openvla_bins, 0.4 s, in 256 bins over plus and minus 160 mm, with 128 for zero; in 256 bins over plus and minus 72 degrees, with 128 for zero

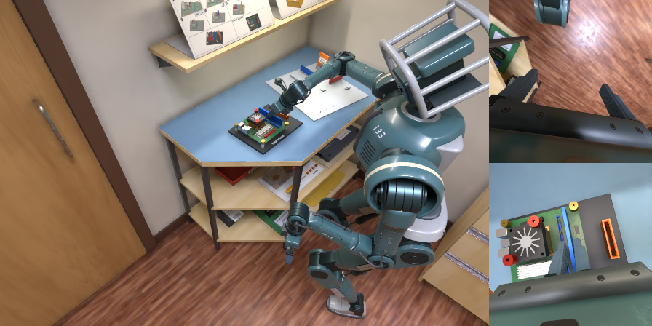R 118 -215 1326, -40 27 88, 69 -53 48, 14. L 174 305 1117, 2 68 73, -31 70 -65, 110. Base. Camera 1697, -2 -68 -73

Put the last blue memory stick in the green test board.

128 114 112 127 129 127 32 128 128 128 128 128 128 255 128 128 128
